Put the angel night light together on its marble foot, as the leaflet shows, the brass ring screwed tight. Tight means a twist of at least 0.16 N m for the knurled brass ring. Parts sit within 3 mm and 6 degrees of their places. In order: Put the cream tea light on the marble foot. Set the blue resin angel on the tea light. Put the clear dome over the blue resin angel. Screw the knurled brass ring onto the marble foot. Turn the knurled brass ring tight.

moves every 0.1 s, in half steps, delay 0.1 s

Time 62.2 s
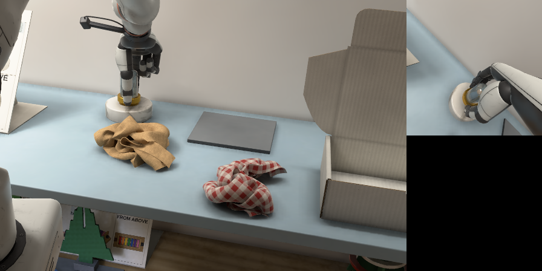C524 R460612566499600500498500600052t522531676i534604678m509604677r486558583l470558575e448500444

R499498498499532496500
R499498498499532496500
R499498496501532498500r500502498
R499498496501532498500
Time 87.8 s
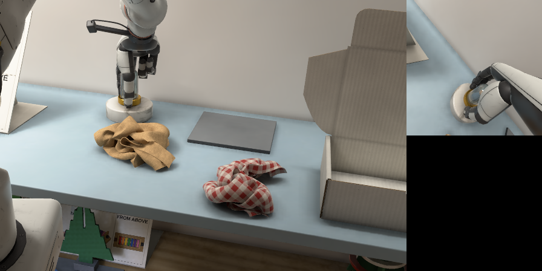C524 R459613566498600500481500598056t522526677i534602678m509606678r486561579l468559573e450502445

Rt500498500r500498505l501498504
Rr500497509l502497505
R501492498500502500500t499498500i500503500m500502500r500499506l501499507
R502468499499504498500r500501505
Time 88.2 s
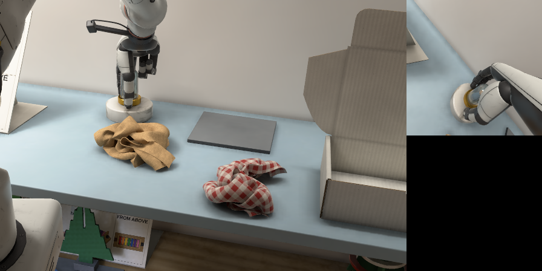C524 R459613566498600500481500598064t522523677i534608678m509609678r486558586l469556578e450502445

R502440499499504498500r500500503l500501504
R502410499
R501394496500500500500r500499502
R498386491r500499502l501500501
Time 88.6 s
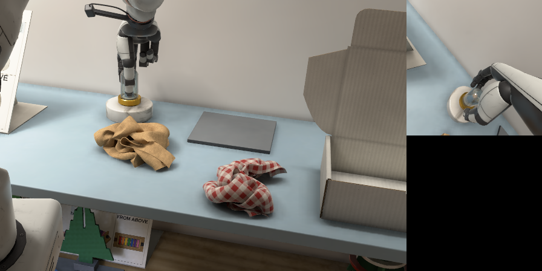C524 R460602566499600500484500599068t521522677i534611678m509611678r486558592l469556584e449497442

R495394478
R490418446
R485446417
R483468415
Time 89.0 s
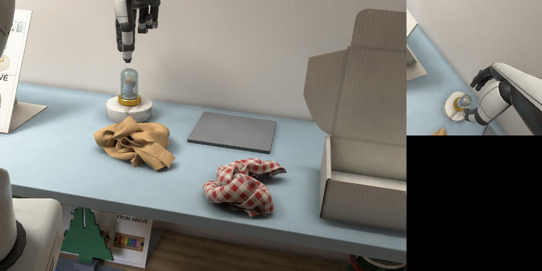C524 R459580560499600500484500599068t521522677i534611678m509611678r486557594l470556585e447486432

R487482432
R492494461
hold
hold
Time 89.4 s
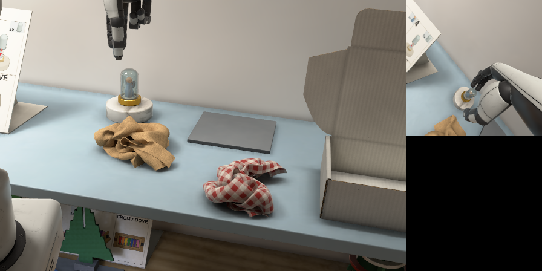C524 R456575546499600501484499599068t521521677i534611678m509611678r486557594l470556585e444476420

hold
hold
hold
hold
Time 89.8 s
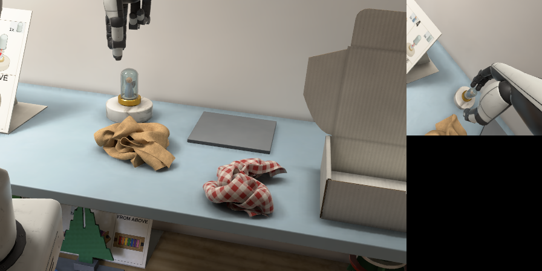C524 R456576546499600500483500599068t521521677i534611678m509611678r486557594l470556585e444477421

hold
hold
hold
hold
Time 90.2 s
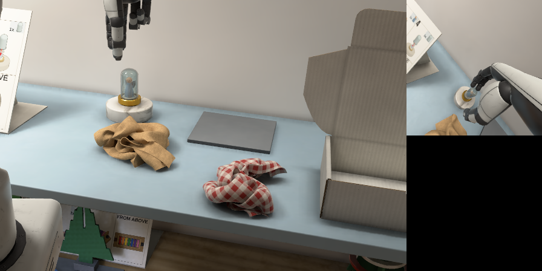C524 R456576546499600499483500599068t521521677i534611678m509611678r486557594l470556585e444477421

hold
hold
hold
hold
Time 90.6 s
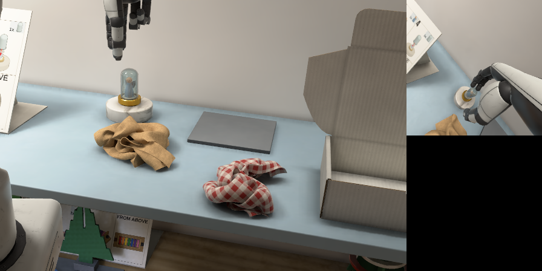C524 R456576546499600499483500599068t521521677i534611678m509611678r486557594l470556585e444477421

done
